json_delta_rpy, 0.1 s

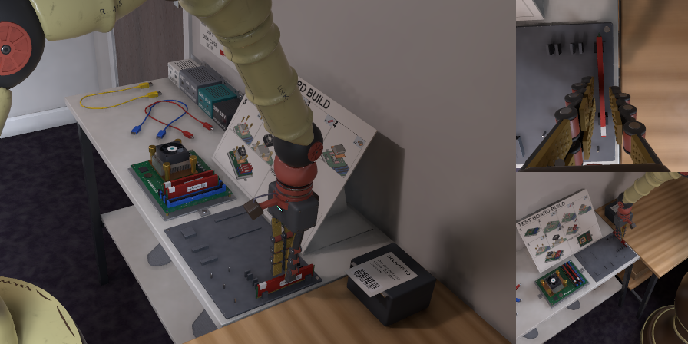R 611 81 51, 0 0 -100, -9 -100 0, 17. Camera 43 -562 830, 51 67 -55, 81 -58 4

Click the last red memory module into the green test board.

{"arm": {"position": {"x": 0.1, "y": -0.1, "z": -2.5}}}
